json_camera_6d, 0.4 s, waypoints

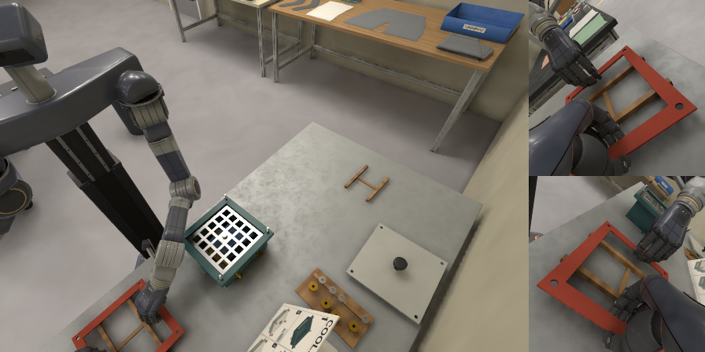R -473 524 755, 6 65 76, 67 -59 45, 19, tips 15 29 124, 21 63 126, 4 64 125, -13 64 122, -27 60 109. L -331 401 849, 5 65 76, 68 -58 45, 19, tips 15 -29 124, 20 -63 125, 4 -64 125, -12 -63 122, -28 -60 109. Base. Camera 916, -5 -65 -76
{"right": {"position": [-0.473, 0.524, 0.755], "rotation": [-0.738, -0.487, 0.468, 0.673, -0.587, 0.450], "gripper": 0.019, "thumb": [0.015, 0.029, 0.124], "index": [0.021, 0.063, 0.126], "middle": [0.004, 0.064, 0.125], "ring": [-0.013, 0.064, 0.122], "little": [-0.027, 0.060, 0.109]}, "left": {"position": [-0.331, 0.401, 0.849], "rotation": [-0.732, -0.493, 0.470, 0.679, -0.582, 0.447], "gripper": 0.019, "thumb": [0.015, -0.029, 0.124], "index": [0.020, -0.063, 0.125], "middle": [0.004, -0.064, 0.125], "ring": [-0.012, -0.063, 0.122], "little": [-0.028, -0.060, 0.109]}, "base": [0.000, 0.000, 0.000]}

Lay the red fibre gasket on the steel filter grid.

{"right": {"position": [-0.480, 0.441, 0.656], "rotation": [-0.736, -0.488, 0.469, 0.674, -0.586, 0.449], "gripper": 0.005, "thumb": [0.016, 0.043, 0.120], "index": [0.020, 0.055, 0.123], "middle": [0.004, 0.059, 0.124], "ring": [-0.013, 0.062, 0.122], "little": [-0.027, 0.060, 0.109]}, "left": {"position": [-0.337, 0.317, 0.750], "rotation": [-0.733, -0.492, 0.470, 0.678, -0.583, 0.449], "gripper": 0.005, "thumb": [0.016, -0.043, 0.120], "index": [0.021, -0.056, 0.123], "middle": [0.004, -0.059, 0.124], "ring": [-0.012, -0.058, 0.120], "little": [-0.027, -0.060, 0.109]}, "base": [0.000, 0.000, 0.000]}
